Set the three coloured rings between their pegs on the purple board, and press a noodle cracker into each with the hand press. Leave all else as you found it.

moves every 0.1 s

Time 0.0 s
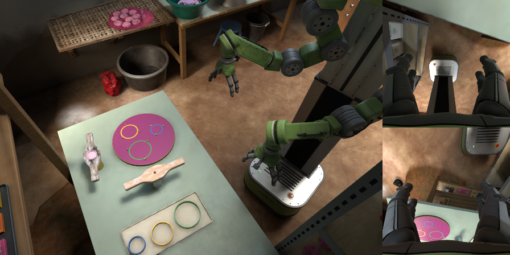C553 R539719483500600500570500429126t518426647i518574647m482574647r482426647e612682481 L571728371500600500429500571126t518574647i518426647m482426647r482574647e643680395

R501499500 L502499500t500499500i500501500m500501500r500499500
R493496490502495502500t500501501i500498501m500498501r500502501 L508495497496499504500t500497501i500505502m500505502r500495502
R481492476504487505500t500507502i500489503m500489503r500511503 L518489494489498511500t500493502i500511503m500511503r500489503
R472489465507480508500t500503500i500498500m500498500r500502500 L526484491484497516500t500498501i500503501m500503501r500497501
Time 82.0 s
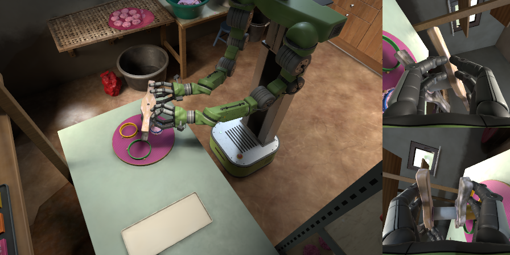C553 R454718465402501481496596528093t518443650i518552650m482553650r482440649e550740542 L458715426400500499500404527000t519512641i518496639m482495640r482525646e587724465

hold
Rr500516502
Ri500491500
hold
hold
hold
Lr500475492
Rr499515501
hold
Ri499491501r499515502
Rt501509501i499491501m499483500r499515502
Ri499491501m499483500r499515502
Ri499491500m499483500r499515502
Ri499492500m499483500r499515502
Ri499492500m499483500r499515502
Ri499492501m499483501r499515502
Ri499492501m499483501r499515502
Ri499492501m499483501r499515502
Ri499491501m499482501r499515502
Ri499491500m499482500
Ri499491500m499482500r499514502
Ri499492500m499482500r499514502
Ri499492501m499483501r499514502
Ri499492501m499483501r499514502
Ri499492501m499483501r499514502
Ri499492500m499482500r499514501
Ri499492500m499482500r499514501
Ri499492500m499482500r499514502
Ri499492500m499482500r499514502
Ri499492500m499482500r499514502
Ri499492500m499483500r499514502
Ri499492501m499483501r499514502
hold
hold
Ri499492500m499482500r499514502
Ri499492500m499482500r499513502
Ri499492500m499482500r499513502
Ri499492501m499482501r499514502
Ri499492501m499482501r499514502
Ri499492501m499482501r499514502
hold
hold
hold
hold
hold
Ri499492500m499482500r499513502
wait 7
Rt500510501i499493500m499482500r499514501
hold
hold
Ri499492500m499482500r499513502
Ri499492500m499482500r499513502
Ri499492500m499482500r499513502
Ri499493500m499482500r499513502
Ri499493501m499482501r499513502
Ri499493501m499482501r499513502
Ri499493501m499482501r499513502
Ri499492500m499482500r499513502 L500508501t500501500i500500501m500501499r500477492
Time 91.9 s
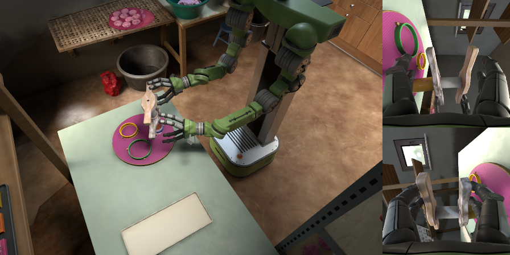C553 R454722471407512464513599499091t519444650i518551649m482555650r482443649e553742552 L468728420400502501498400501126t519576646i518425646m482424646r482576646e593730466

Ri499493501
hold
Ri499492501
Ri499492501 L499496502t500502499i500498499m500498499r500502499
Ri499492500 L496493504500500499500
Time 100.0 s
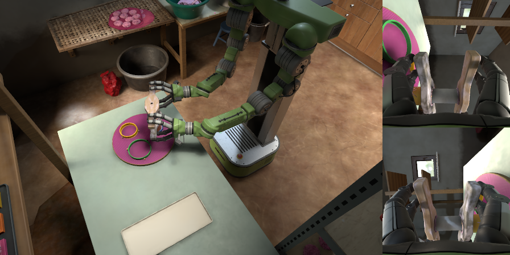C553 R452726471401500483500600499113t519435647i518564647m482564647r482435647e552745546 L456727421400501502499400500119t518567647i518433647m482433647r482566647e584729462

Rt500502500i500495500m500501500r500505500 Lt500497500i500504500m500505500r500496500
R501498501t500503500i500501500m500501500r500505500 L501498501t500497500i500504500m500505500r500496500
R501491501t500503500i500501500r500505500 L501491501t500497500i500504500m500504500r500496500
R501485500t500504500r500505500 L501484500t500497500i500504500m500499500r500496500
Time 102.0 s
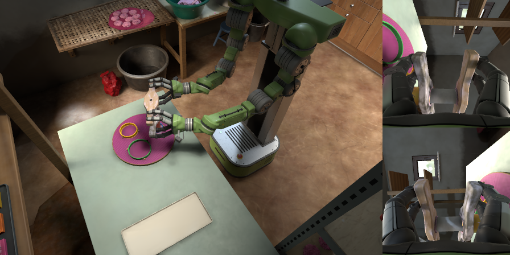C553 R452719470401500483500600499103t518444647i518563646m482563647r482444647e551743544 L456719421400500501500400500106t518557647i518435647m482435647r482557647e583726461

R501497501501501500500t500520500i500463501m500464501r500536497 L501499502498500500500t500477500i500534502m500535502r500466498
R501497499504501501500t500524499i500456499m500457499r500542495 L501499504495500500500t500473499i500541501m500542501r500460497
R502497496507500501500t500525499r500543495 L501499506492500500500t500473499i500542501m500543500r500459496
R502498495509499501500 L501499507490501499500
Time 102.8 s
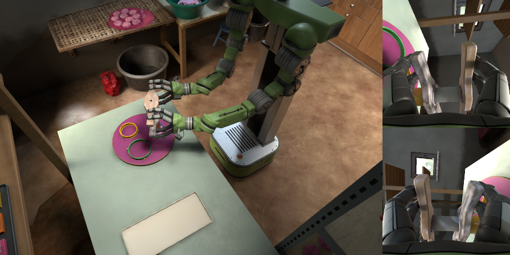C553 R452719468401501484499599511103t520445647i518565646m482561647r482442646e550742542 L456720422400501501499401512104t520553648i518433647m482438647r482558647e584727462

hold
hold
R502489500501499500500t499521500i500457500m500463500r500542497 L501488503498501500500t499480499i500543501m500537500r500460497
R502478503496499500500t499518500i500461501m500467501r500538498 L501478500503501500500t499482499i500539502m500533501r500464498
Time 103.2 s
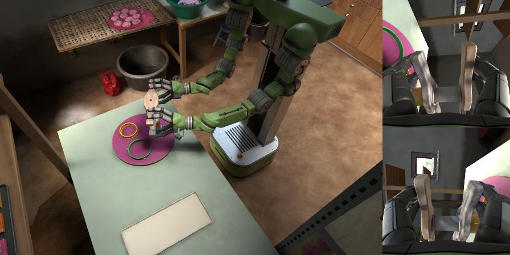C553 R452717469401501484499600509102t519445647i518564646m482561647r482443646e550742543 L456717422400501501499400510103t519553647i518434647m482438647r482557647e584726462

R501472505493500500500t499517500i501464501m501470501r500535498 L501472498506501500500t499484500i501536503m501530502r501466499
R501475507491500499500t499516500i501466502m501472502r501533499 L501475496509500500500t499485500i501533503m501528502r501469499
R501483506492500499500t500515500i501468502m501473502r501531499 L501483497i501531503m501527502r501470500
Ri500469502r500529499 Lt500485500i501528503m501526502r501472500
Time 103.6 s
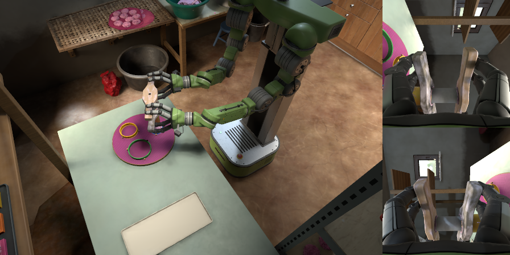C553 R452709470401501483500600501102t517444647i518563646m482563647r482444647e549740542 L456709421400501502499400502103t517555647i518436647m482437647r482556647e583721461

Rt501514500i500470502m500473502 L502498499502500501500i501527502
R500498502i500471502 Lt501486500m500525502r500473500
Li500526502r500474500
R497498502i500470502 L498498499i500527503r500473500
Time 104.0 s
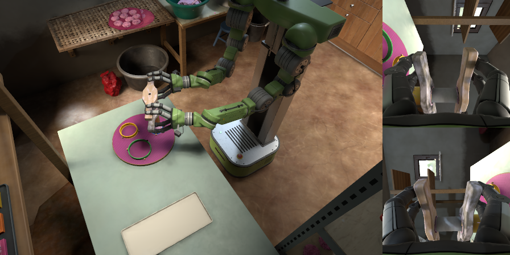C553 R452709470401500483500600501103t517444647i518563646m482563647r482444647e549740542 L456709421400501502499400502104t517555647i518436647m482437647r482556647e583722461

R480500500t501515501i500469502m500472502r500530499 L480500497t501485500m500526502
R461503498 L461503495r500472499
R449506496 L450505493
R448507496 L449506493
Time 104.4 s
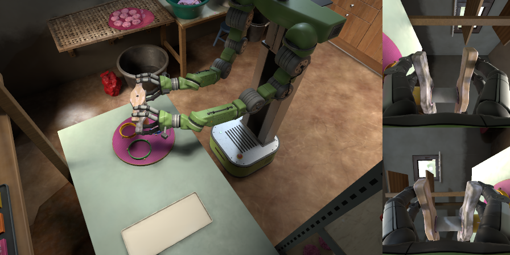C553 R436711468401500484500600501103t518444647i518563646m482563647r482444647e543738537 L439711419400500502500400502104t518555647i518436647m482437647r482556647e572719456

R455508497 L456507494
R464510499 L465510496
R474515500 L475514498
R482517501 L483516498
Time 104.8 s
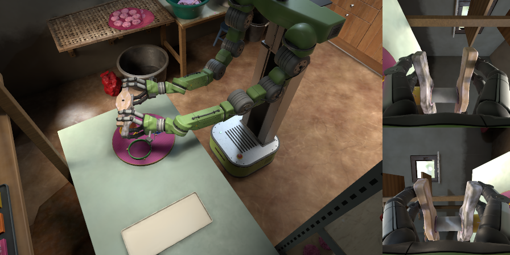C553 R422716466401500484500600501103t518444647i518563646m482563647r482444647e534736533 L425717417400500502500400502104t518555647i518436647m482437647r482556647e558716452

R491512502 L492512499
R497504502 L498504499
hold
hold
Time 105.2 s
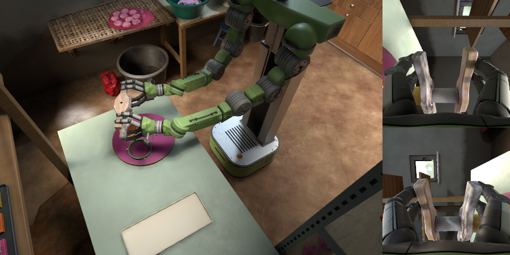C553 R420719466401500484500600501102t518444647i518563646m482563647r482444647e533736532 L423719417400500502500400502104t518555647i518436647m482437647r482556647e555716451

hold
hold
R501499500502500500500t501519500i499464501m499467501r499535498 L502498502498499500500t501481500i500533502m500532502r500467499
R501499499505500501500t501524500i499457500m499460500r499542496 L502498505494499500500t501476500i500540501m500539501r500460497
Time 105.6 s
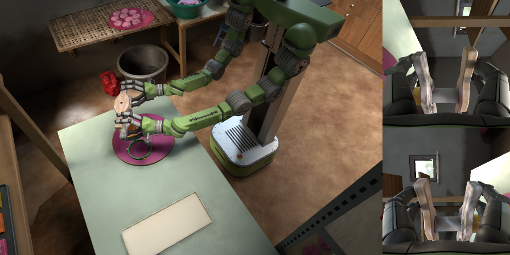C553 R420719466401500484500600503102t518444647i518563646m482562647r482444647e533736532 L423720417400501501499400504103t518554647i518435647m482437647r482556647e556717451

R502499498508500501500t501525499i499455499m499459500r499543495 L501498508491500500500t501476499i499542501m500540500r500458496
R502499498510500501500i499454499m499459500r499544495 L501498511489501499500t500476499
R501499498511500501500i499455499m499459499r499543495 L500499512488501499500i500544501
R500500498512500501500 L498499513488501499500
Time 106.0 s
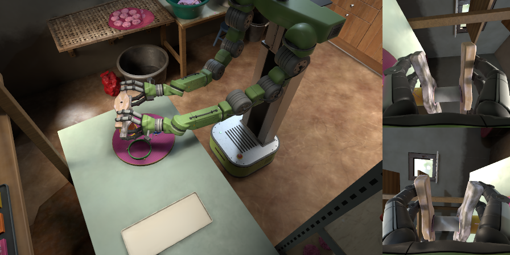C553 R420719466401501484499599511102t520446647i518564646m482561647r482443646e533735532 L423720420400501501499401512103t520552648i518434647m482438647r482557647e556717453

R497500498513499501500 L495499514487501499500
R495499497513499501500 L493499514486501499500
R494500494513499501500t498521500m500462500 L492499511486501499500
R494501491513499501500 L492499508487501499500
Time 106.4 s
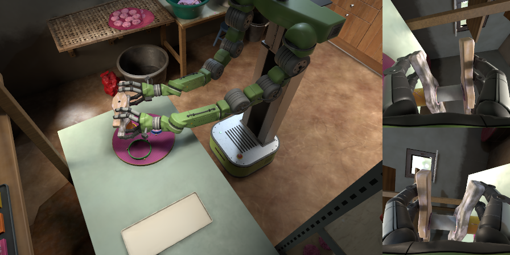C553 R417719466401502484499598519102t520448648i518566646m482559647r482441646e531734531 L420720422400502501498402520103t520551648i518432646m482440648r482559647e554717454

R496500488513499501500 L493500506486501499500
R498500486513500501500 L495499504485501499500t498480499i500547501m500536500
R500500485514499501500 L498498503486501499500
R502499485514499501500 L500499503486501499500
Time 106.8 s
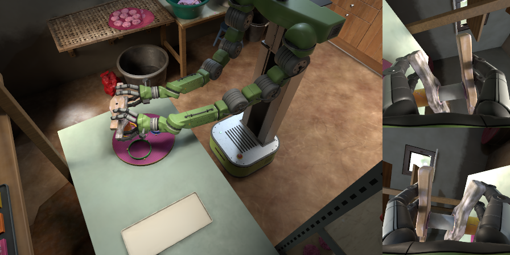C553 R415720462401503485499597526101t520449648i518567645m482558648r482440646e529732528 L418720420400503500497403526104t520549648i518430646m482441648r482560647e552716453

R505499486514499501500 L502499504485501499500
R507500486514499502500i500451500m500466499 L504500505485501499500
R509500488514499502500 L506500506485502499500
R510500489514499501500t499520498i500452500m500462498r500547496 L507500508485502499500t498484499i501550502m501534500r501453497
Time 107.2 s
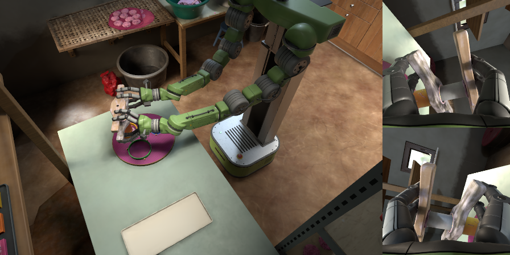C553 R417720459401503485498595531101t520450648i518567645m482556648r482439646e529731526 L420721419400503500497405531103t520548648i518429645m482442648r482561646e553717452

R510500491514499501500 L507500510485501499500
R510501493514499501500 L507500512484501499500t499482498i500549502m500538498r500454496
R509500495514499501500 L506499514484502499500
R508500496515499501500 L505499515484502499500
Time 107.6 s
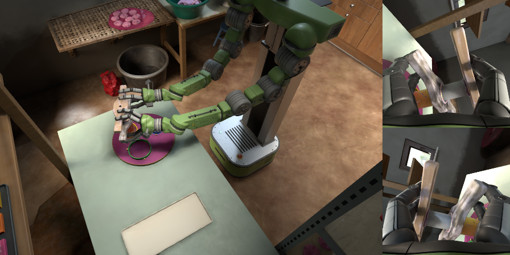C553 R419720458401504485498594535099t521453648i518568645m482555648r482439646e530731526 L423721420400503500497407536102t521547648i518429645m482444648r482562646e555719453

R507500497515499502500 L504499516485502499500
R506500497514499502500 L502499516485502499500
R505500496513499501500 L501499515
hold
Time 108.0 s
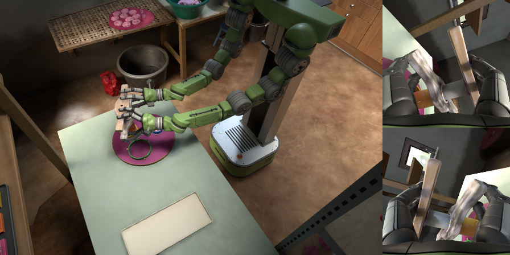C553 R420721460401504486498592538098t521454648i518568645m482554648r482439646e531732527 L424721422400504499497408538101t521545648i518429645m482445648r482561646e557720454

R503500494
hold
R502499495t498513499i500453501m500468498r500544497 Lt498488499i500547503m500533499r500457497
R500498498506499501500t498510500i500457503m500472500r500541499 L498497508493501500500t498491500i500543504m500529500r500460499
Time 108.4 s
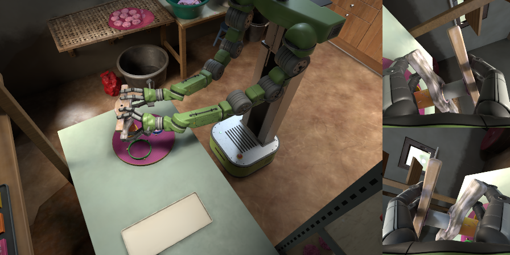C553 R420721460401504486498592538097t520454648i518568645m482553648r482439646e531732527 L423721422400504500497408539100t520545648i518429645m482445648r482561646e557720455

R498497501500499500500t498508500i500460503m500475500r500538499 L496497505499501500500t498493500i500540504m500526500r500463499
R496500504496499500500t498507500i500463503m500477500r500535499 L495499502503502500500t499493500i500537504m500523501r500466500
R496503507493499500500i500467503m500480500r500533500 L495502499506501500500t499493500i500532504m500520501r500467500
R497506509491499499500i500471503r500531500 L497505495509500501500i500528504m500518501r500469501
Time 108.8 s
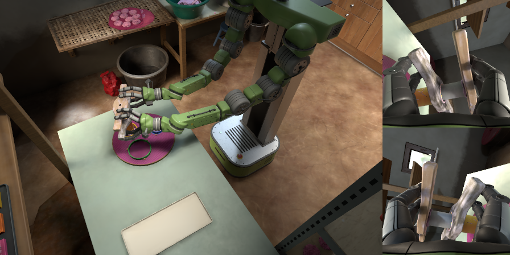C553 R418722461401503484498596527094t518452648i518563646m482553649r482443646e531733528 L421722422400503501497404528096t519547648i518435647m482446649r482558647e555718454

R498505509489500499500i500474502m500481500r500528500 L499505494511500501500i500525504r500472501
R499505510488500500500t501508500i500477502r500525500 L501504493511500501500i500522503r500476501
R499506510487500500500i500479502r500522500 L502505492512500501500i500519502r500478500
R500507511487500499500i499482502r499520500 L503506490513500501500i500517502r500481500
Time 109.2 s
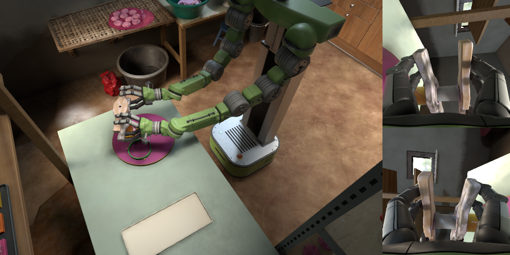C553 R417724464401501484499600509091t519450648i518558647m482555648r482448647e531736531 L420725419400501502499400510092t518548648i518440648m482445649r482553648e553719452

R500507511487500499500t500510500i499484502m499480501 L503507490512500501500i499514502r499483500
R500508509i499486501m499478500r499516500 L503507492508499501500i499512501m499521500r499485500
R500508506497501500500i499487501m499477500r499514500 L503507495i499510501m499522500r499487500
R501505505i499488501m499475500r499513500 L503503496
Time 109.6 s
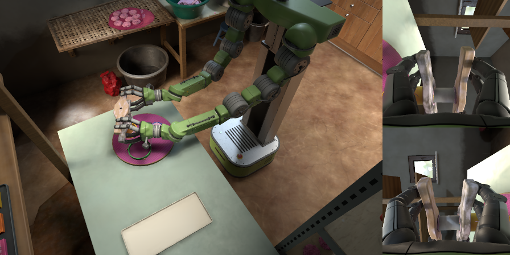C553 R417727466401500484500600500091t518449648i518556648m482556648r482450647e532738532 L420728418400500502500400501092t518550648i518442648m482444649r482551648e552720451

R501503504i499488501m499476500r499513500 Lt501488499i499508501m499522500r499488500
Ri499489501m499476500r499513500 Li499508501m499521501r499487500
Rt501512500i499489501m499477501r499513500 Li499507501m499521501r499487500
R500502504499500499500t501508500i499492501m499482501r499510500 Lt500491500i499506501m499516501r499490500
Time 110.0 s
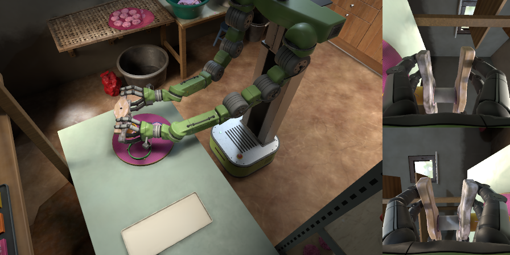C553 R417728466401499484499600500091t518449648i518556648m482556648r482449647e532738532 L420728418400500502500400501092t519550648i518442648m482444649r482551648e552720451

R500503504t500503500i500497500m500494500r500504500 L503502497t500497500i500502500m500505500r500497500
Rt499500500i500501500m500501500r500499500 L503503497t500501500i500499500m500499500r500501500
Rt500499500i500502500m500502500 Lt500501500m500499500r500501500
Rt500499500i500502500m500502500r500499500 Lt500501500i500497500m500498500r500501500
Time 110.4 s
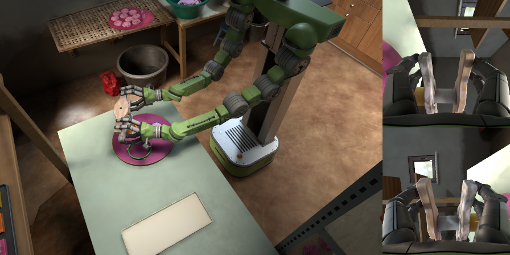C553 R417728466401500483500600499095t518446648i518558648m482558648r482447647e532739532 L421729417400500501500400501096t518553648i518442648m482443648r482554647e552720450

R501502502500501500500t500498500i500503500m500502500r500498500 L501502500t500501500i500497500m500497500r500501500
R501501501t500493500i500506500m500506500r500493500 L500501501500501499500t500507500i500493500m500493500r500507500
R501500501500501500500t500488499i500508500m500510500r500487500 L499499501t500511500i500491500m500490500r500512500
Ri500506499m500508499 L499498500500501500500t500514499i500493499m500492499r500512499
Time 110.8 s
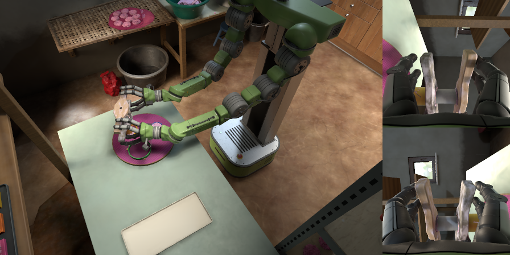C553 R417729467401500485500600499112t518437648i518565648m482566648r482437647e532739532 L420729417400501502499400501114t518563648i518433648m482434648r482563647e552719450

R501498501500501500500t500495499i500502499m500503499r500495500 Lt500506499i500498498m500497498r500506499
Ri500499499m500499498 Lm500501498r500501499
Rm500498499 Li500502499r500499500
Rt500506500i500499500m500500499r500501500 Lt500494500r500498500
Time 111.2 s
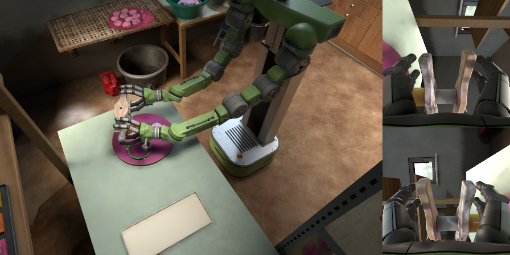C553 R417728467401500485500600499114t518434647i518565647m482566647r482434647e532739532 L420729417400500503500400501117t518566647i518434647m482434647r482566647e551719449

Rt500505500i500495500m500496500r500504500 Li500505500m500505500r500495500
Rm500495500 Lt500496500
Rt500502500m500495500r500503500 Lt500498500i500505500m500505500r500495500
Ri500495500m500495500r500503500 Li500504500m500505500r500495500
Ri500495500m500495500r500503500 Lt500499500i500504500m500505500r500495500
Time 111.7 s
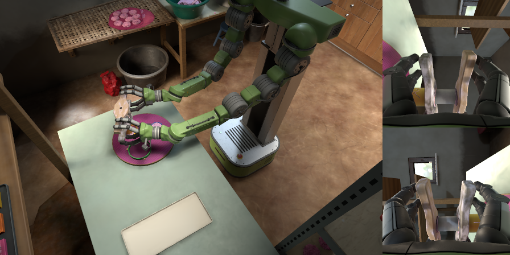C553 R417728467401500485500600499103t518440647i518559647m482560647r482439647e532739532 L420729417400500503500400501105t518560647i518440647m482440646r482560647e551719449

Rt500502500i500495500m500495500r500503500 Lt500498500i500505500m500505500r500495500
Rt500503500i500495500m500495500r500503500 Lt500497500i500505500m500505500r500495500
Ri500495500m500495500r500503500 Lt500497500i500505500m500505500r500495500
Rt500503500i500500501m500495500r500504500 Lt500497500i500505500m500506500r500499500
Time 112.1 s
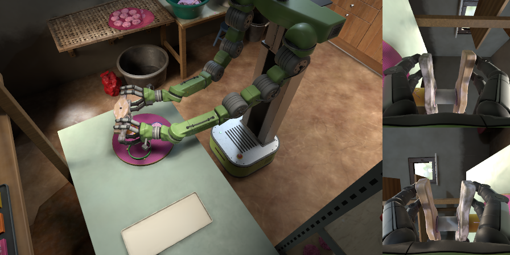C553 R417728467401500485500600499095t518443647i518555646m482555646r482442647e532739532 L420729417400500503500400501097t518557647i518445647m482445646r482555646e551719449

Rt500503499i500501500m500500501 Lt500496500i500501500m500501500
Rt500499500r500504500 Lt500496500i500499500
Ri500501500 Lt500499500i500502500m500503500r500497500
Rm500501500r500499500 Lt500494501i500513501m500514501r500488501
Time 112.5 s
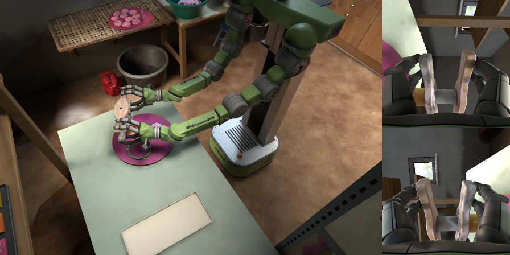C553 R417728467401500485500600499097t518443647i518556647m482556647r482445647e532739532 L420729417400500503500400501094t518555647i518445647m482445646r482556646e552719449

Rt500508501i500490501m500491501r500508501 Lt500488501i500523500m500524500r500478501
Rt500515500i500480500m500481500r500518500 Lt500483500i500527499m500528499r500473500
Rt500521500i500472499m500473499r500528499 L502498501r500473499
Ri500472499m500473499 Li500523498
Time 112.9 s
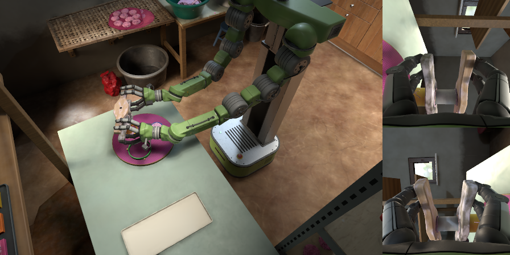C553 R417728467401500485500600499094t518444647i518555647m482555647r482445647e532739532 L420729417400501503499400500088t518553647i518450647m482449647r482554647e552719450

hold
Lr500474499
Li500526499m500526498
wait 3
R502498501 L502497501
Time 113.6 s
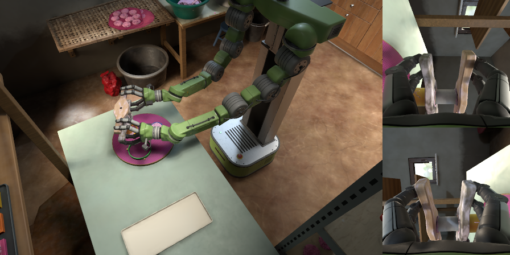C553 R417728467401500485500600499091t518446647i518554647m482554647r482447647e532739532 L420729417400501503500400501090t518553647i518448647m482448647r482554647e552719450

R504492500 L504491501
R507485500 L507484501
R509479500 L509478501
R510480500 L510478501
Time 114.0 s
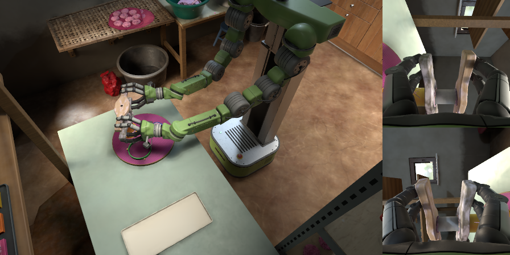C553 R420723467401500486500600499091t518447647i518554647m482554647r482447647e533738532 L422724417400501503499400501090t518553647i518447647m482448647r482554647e554718450

R507486500 L507485501
L503493501
hold
hold
